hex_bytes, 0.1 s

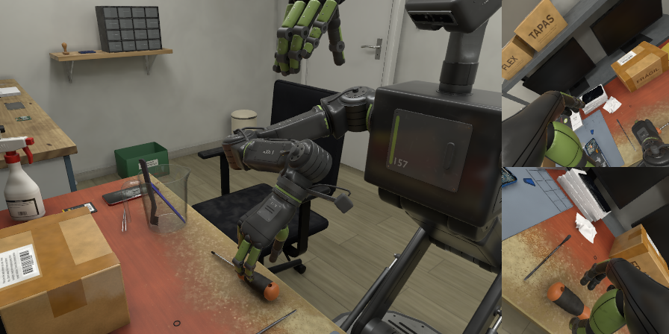R 19 451 568, -11 98 14, -74 1 -67, 52, tips 14 13 124, 23 80 125, 6 80 125, -10 41 66, -21 39 60. L 88 64 535, 0 100 0, 80 0 61, 96, tips 15 12 123, 21 -106 124, 4 -106 125, -13 -107 122, -28 -104 102. Camera 510, 0 39 92, 100 0 0

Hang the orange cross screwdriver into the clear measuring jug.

81D7FD874800800800745800800800800800800800800800800800800800800800800800800800800800000800800800800800800800800800800800800800800800
